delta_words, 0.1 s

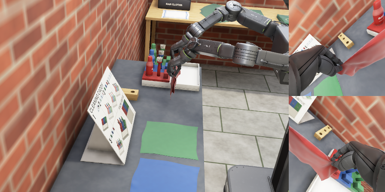R 214 787 1798, 0 100 0, -99 0 13, 0, tips 14 33 103, 21 42 105, 2 41 102, -9 36 47, -18 35 43. L 186 788 1599, 0 100 0, 99 0 -13, 0, tips 13 -31 103, 21 -40 105, 2 -43 104, -8 -36 47, -18 -35 43. Base. Camera 996, 2 50 87, 100 -4 0

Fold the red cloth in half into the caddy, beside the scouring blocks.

R near 1t503526486i495487494m502493495r500500500l501499500 L near 1t503473487i494516492m502510494r500501500l501501501 B500449499
